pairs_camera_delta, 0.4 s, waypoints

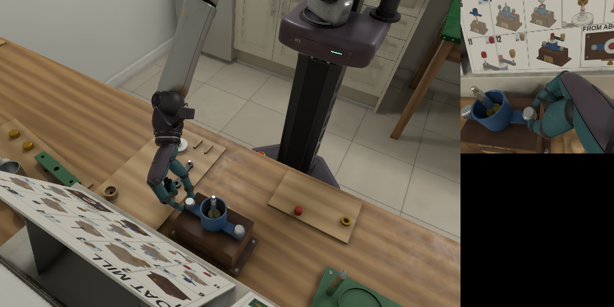R -108 111 736, 51 83 23, -66 55 -52, 14, tips 10 24 125, 15 61 125, 6 44 74, -10 40 66, -21 39 59. Base. Camera 730, 3 -67 -74

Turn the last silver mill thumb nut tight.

position x=+20 y=-4 z=+8 rotation rx=-0.2 ry=+0.1 rz=+0.1 grip=-10 thumb thumb_x=+7 thumb_y=+11 thumb_z=-1 index index_x=+0 index_y=+1 index_z=+1 middle middle_x=+0 middle_y=+0 middle_z=+0 ring ring_x=+0 ring_y=+0 ring_z=+0 little little_x=+0 little_y=+0 little_z=+0 | base forward=+0 left=+0 turn_left=+0.2
